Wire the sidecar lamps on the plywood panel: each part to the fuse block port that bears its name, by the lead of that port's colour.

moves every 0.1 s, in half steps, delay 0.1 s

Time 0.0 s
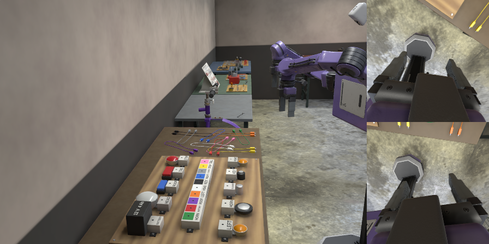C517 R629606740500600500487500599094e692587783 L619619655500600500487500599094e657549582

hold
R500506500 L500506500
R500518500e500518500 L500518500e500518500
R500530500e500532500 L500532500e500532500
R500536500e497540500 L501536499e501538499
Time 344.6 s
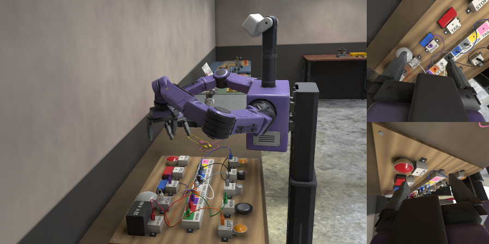C517 R493658702528579445590499544094e560589747 L470621603493598520592499539094e516584525

B500500420
L501500501 B499500422
B500500426
B500500435
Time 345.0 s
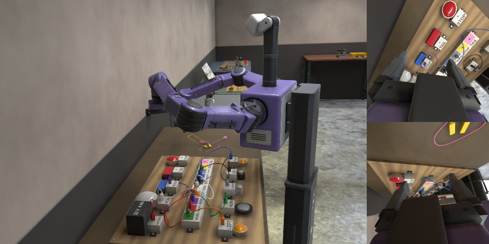C517 R513657724515579440597500524094e588588753 L469620633497598521598499518094e496584547

B501500445
L503498497 B500500458
R498498496 L501498496 B500500471
hold
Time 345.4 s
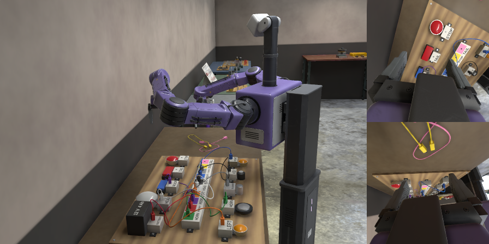C517 R528657737506579438600500509094e604588754 L471621653500598521600499504094e486584561

R496500496 L498500493
R497500497
hold
hold
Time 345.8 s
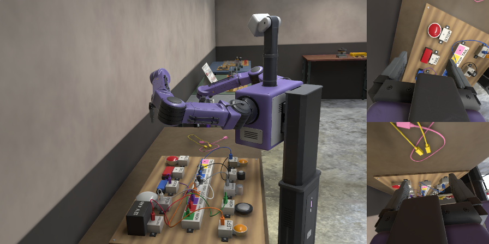C517 R528657737505579439600500508094e604588754 L471621653500598521600499502094e486584561

hold
hold
hold
hold
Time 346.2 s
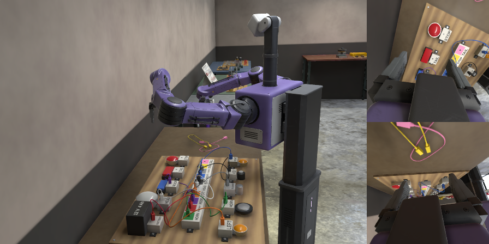C517 R528657737505579439600500508094e604588754 L471621653500598521600499502094e486584561

R503510497500500500460
R507524495494500500460
R514554488477496498460
R516578482459492495469
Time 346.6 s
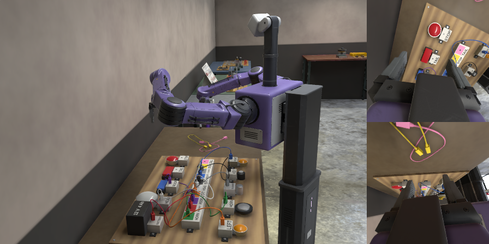C517 R529660736505578437600500508043e603591754 L471621653500598521600499502094e486584561

R520600478452490494500
R517604481456490495500
R512594487470494497500
R505574491
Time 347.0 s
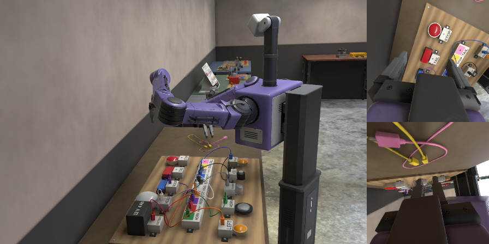C517 R532677733512557419599500514023e595609750 L471621653500598521600499502094e486584561

R501546496
R500526500
hold
hold
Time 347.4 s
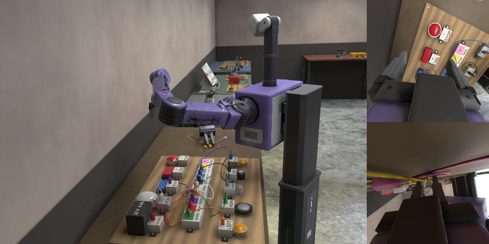C517 R532685732513554417599500515023e592614747 L471621653500598521600499502094e486584561

R500500500
hold
hold
R500500500500500500477
hold
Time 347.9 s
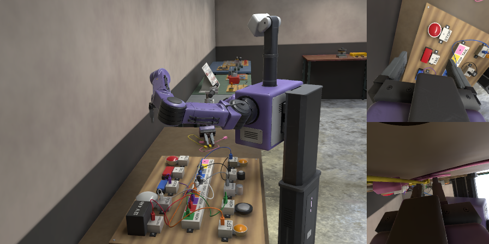C517 R532686732512554417599500515014e592614747 L471621653500598521600499502094e486584561

hold
hold
hold
hold
R501484501500498503500e512496508
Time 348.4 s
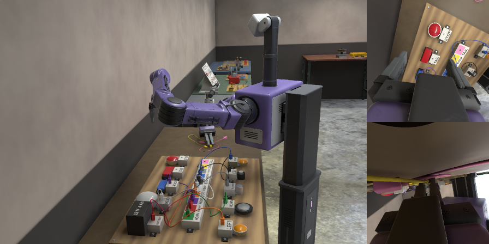C517 R532686732512554417599500515012e592614747 L471621653500598521600499502094e486584561

R503462500499496507500
R504424501496490513500
R507392501494488522500
R507370501490486537500
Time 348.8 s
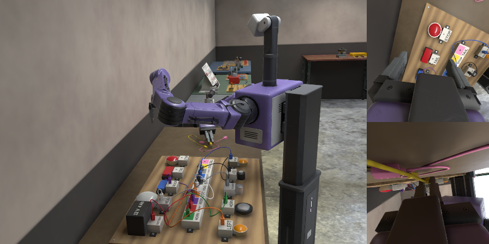C517 R533677732513554417598505518012e597608751 L471621653500598521600499502094e486584561

R507364498487488550500e582446537
R506374497486492563500
R506388497485494570500
R506404497489496574500
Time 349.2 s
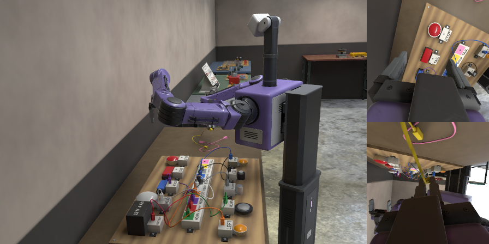C517 R534654732501551414590537523012e612600758 L471621653500598521600499502094e486584561

R503416497494496575500
R501422496501496574500
R498426496506494573500
R498426496515494573500
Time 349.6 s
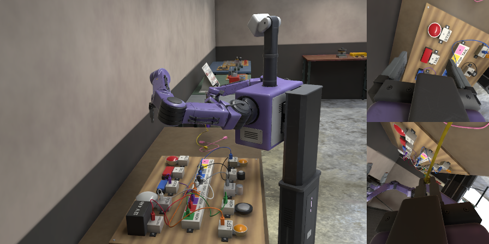C517 R534639732481545413563574524012e626598760 L471621653500598521600499502094e486584561

R496428496520494573500e561502501
R496430496526496570500
R494432497530494568500
R492432500534494566500
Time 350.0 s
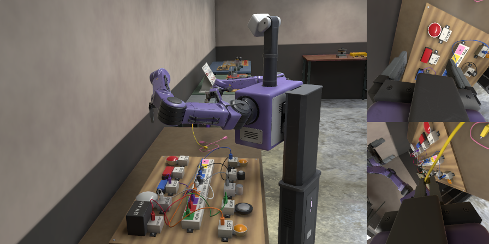C517 R533626731464544418525589537012e637598759 L471621653500598521600499502094e486584561

R489432501538494565500
R486432504541496562500
R486432504544496562500
R485432508547494559500
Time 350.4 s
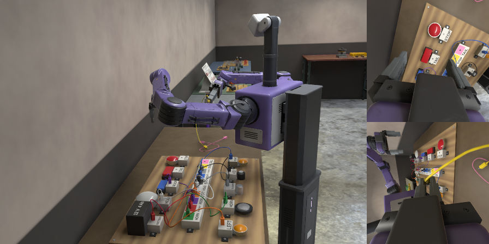C517 R531614731448546428489580559012e643596758 L471621653500598521600499502094e486584561

R485432508551494557500e520498496
R482428511554496554500e517496496
R482424511555498553500
R481412512556498551500
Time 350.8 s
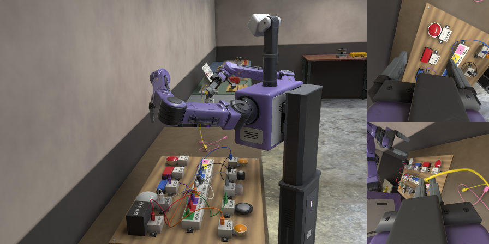C517 R528602733434546441463549579012e646595757 L471621653500598521600499502094e486584561

R481398512556498548500
R474380511549500542500
R462366509538502535500
R445364507523504529500
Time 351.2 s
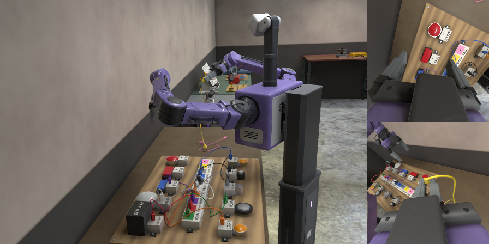C517 R524583735422543455454509588012e644589757 L472621653500598521600499502094e486584561

R430368506510504525500e421462504
R420376505500504521500e411464500
R415380507494504519500e406460493
R410386507490506517500e404460486
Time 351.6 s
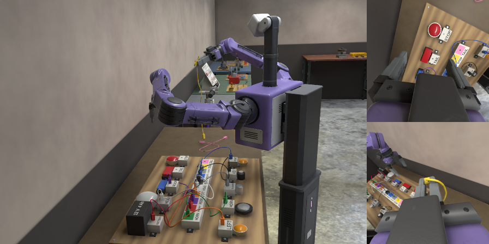C517 R512559736415534459455496589012e629582758 L471621653500598521600499502094e486584561

R404400507487508515500 L501500501
R398456508485508505500 L503504508497504500500
R396522508485506492500 L505510521496508502500
R401584510486506482500 L509518546490522508500
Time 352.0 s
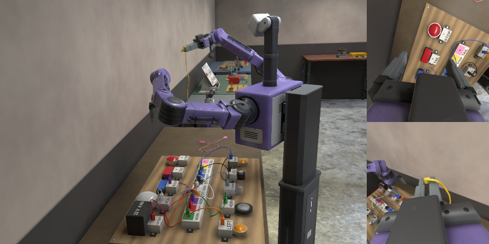C517 R495545737412526460458500591012e612576754 L472621654500598520600500501094e485583563

R411616511488504478500 L513526569487536515500
R427632509489504474500e446530488 L514530577487550520500
R442636501492504471500e453530490 L513528574491556524500
R486628477501500466500e484518499 L510524563496560526500
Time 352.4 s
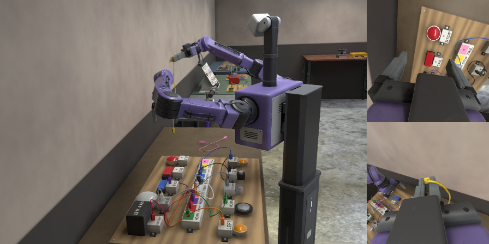C517 R480564739415535459461512591012e601580751 L474625665495599513597508478094e482580576

R533618452514494461500e517500508 L508520556498560526500
R583598432525492458500e552480515 L508518553500562524500
R611580428531492457500e564466512 L511516553498562526500
R625570427535496456500e567456507 L511516556498560526500
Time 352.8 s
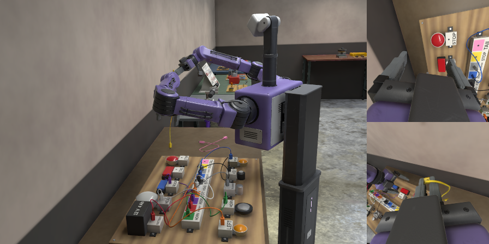C517 R486585730427556462462513592012e608579753 L475629676486598515580521444094e480581585

R627568429536498457500e562452500 L508518556498560526500
R624570426539500460500e554452495 L507520558497560524500
R620570425541502464500e546452491 L506520556496560526500
R617574422540502468500e536456487 L507518558494558527500
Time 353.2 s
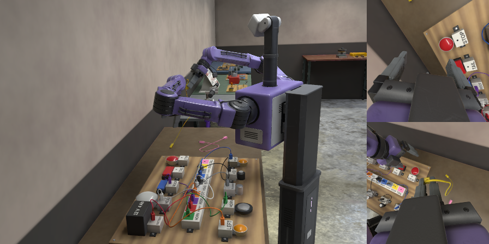C517 R508597717444579477464501593012e618570753 L477633686477595520550529418094e479583593

R615578421537502474500e528458485 L508518556496558529500
R611586420533500479500e516464482 L510520558494558530500
R607590418529498480500e503466481 L508518556494558530500
R601596416520496481500e491472483 L507518558492556530500
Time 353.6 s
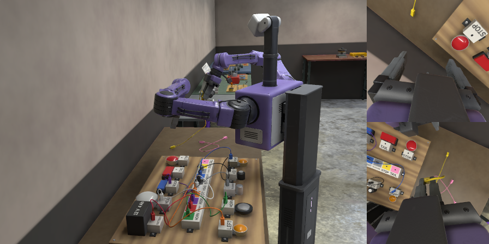C517 R528612703456590497464486592012e622564750 L478636696469591527511531406094e478587600

R595600413512496481500e477478484 L507518558490556532500
R588610418499498477500e461492489 L507520558489554533500
R577618427492500471500e444506493 L508520559489554533500
R552626455487508464500e429522495 L507520561487552535500
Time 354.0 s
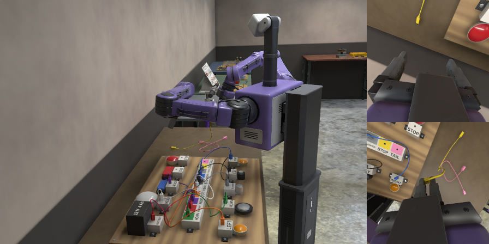C517 R544630688468595502460485591012e616561748 L480640707462587533473524407094e479590609

R525624482490514461500e419534494 L509522568486552536500
R503600500493514469500e432536495 L511526577487546535500
R497570506498510479500e452528497 L515530587487540529500
R499534504 L515526576491524519500
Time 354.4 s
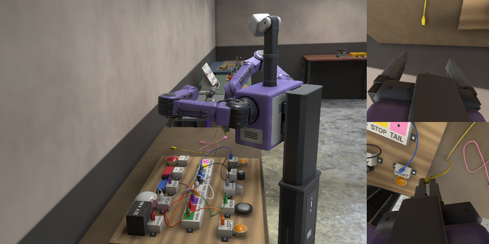C517 R549651684489599497465499594012e604567747 L481644719456581539442507419094e482593620

R500514503 L514520556495512512500
R500500500500500500500 L507510528
L503504511501500501500
L499500501
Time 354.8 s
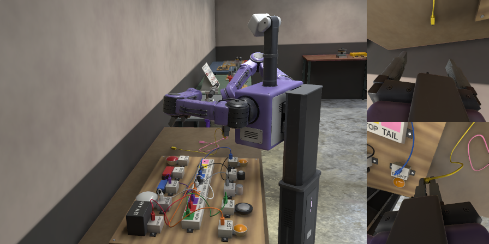C517 R549654685491600497466500594012e602568747 L483647729453579539435499424094e486594627

hold
hold
L499508501500498500460e500510500
L497522503501496501460e502516504
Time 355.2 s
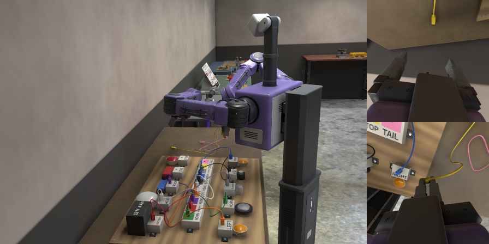C517 R549654685492600497466500594012e602568747 L483647729453579540435500424093e486594627

L490550505508490510460e505530513
Re500496500 L483574506514482521478e511538521
L479596508520474532500e522556536
L479604511523472537500e533566547
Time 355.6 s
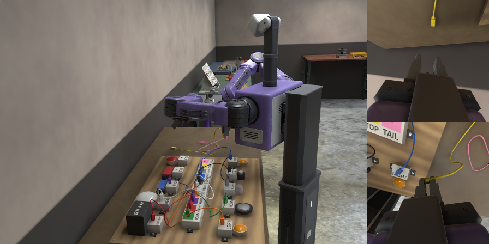C517 R548653685492600497466500594012e602568747 L481657730444573540442500419032e488601631

L484614512521476533500e541572548
L488616510517482526500e546574545
L493602507511490515500e540564533
L497574503
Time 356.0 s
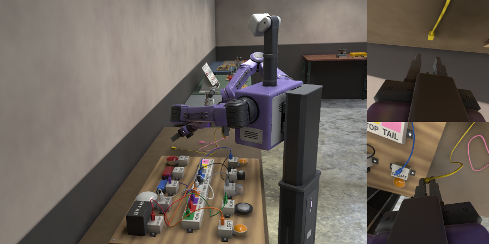C517 R549654685492600497466500594012e602567747 L478677732427556538454500411032e495614639

L500544500
L500524497
hold
hold
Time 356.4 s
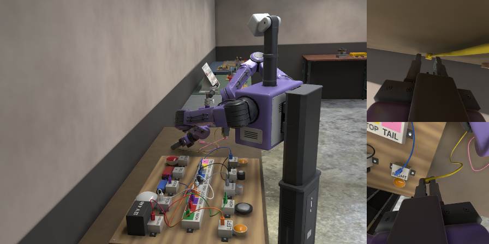C517 R549654685492600497466500594012e602567747 L478685732425554538455500411032e497617640

hold
L500500500500500500468
hold
hold
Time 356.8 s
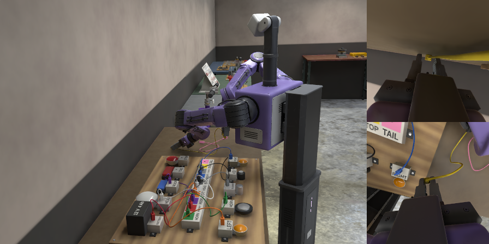C517 R549654685492600497466500594012e602567747 L478685732425555538455500411012e497617640

hold
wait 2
L501482501501502499500
L501460501504504498500
L499416501510506495500e465458471
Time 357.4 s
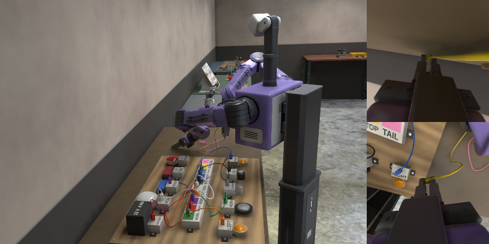C517 R548654685492600497466500594012e602567747 L478683732426555540454501411012e496615639

L500382497515506489500e454446455
R497496494 L501362484520502475500e445434436
R491490486499498504500 L504364469521494459500e445432423
R477478471495492509500 L507384447516488444500
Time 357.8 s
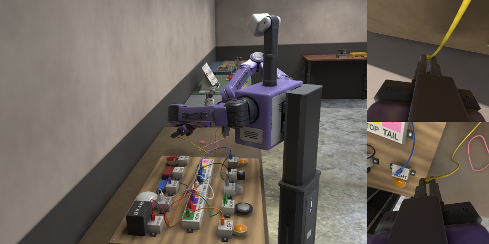C517 R548653684491600497466500594012e602567746 L478661730434559547454517413012e487604629

R464466454491484513500e486504495 L512406430512484436500
R450454436481474521500e486518501 L514428413508484432500
R443446423471468525500e489534509 L515440403507482430500
R438440419467462530500e491542516 L513446396504480430500
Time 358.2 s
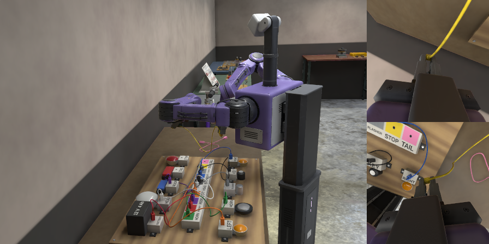C517 R540646674481597486453504588012e599569746 L480646716457578546473538411012e479597611

R440438421466458531500e487550515 L518448394504478430500
R440438421471456535500e479548508 L517446392504476433500
R440440421476454538500e470546500 L519446390504476433500
R435448417483454539500e456542489 L519446387504474433500
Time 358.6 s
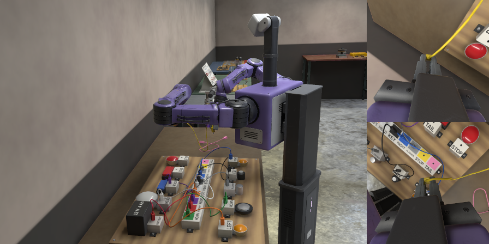C517 R529635660470588462431507572012e596577747 L484637697486588545503545411012e477594590

R435466417490452537500e444542479 L517450386503472435500
R446516429499454528500e438548470 L516476387497470435500
R462570449508458518500e442560472 L518510394490472434500
R483612474511470502500e452562475 L516562423481474434500
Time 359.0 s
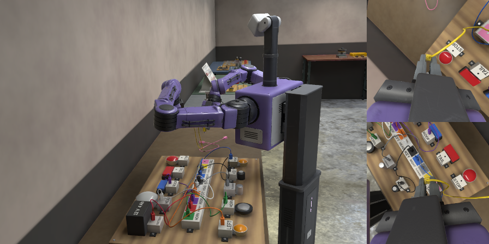C517 R519635647467581451413494549012e585585743 L487631677513589544536537414012e481595570

R497626492512482490500e459554474 L515600457474476436500
R504612501510494483500e469542477 L513622482469480442500
R504588504508500483500e476530481 L510618492471482452500
R503558503505502488500e487524491 L507596495482488470500
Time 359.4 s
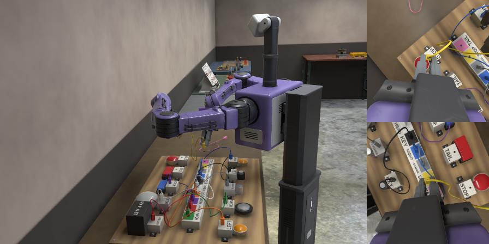C517 R519655646477586454409499542012e579594739 L489650671540586533555506417012e481601570

R503538503503502494500e493514493 L504572496491494486500
R503520500e497508497 L503540497
Re500502500 L501518499
hold
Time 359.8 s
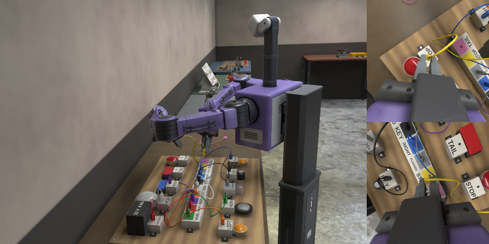C517 R519660646479587455410500543012e578596738 L489659670544584530557499418012e480604572

hold
hold
R501514499
R501530499
R500544500
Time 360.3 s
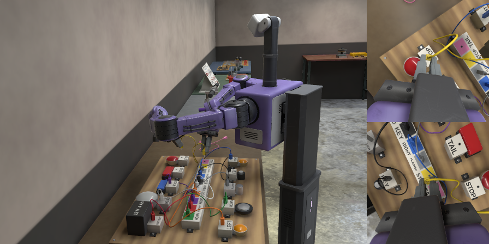C517 R519662646479587455410500543012e578597738 L489660670544584530557499418012e480604572

R499546501e499530499 L501502501e500498500
R501542501 L501514501
R501532499 L501530501
R497518494 L501542501
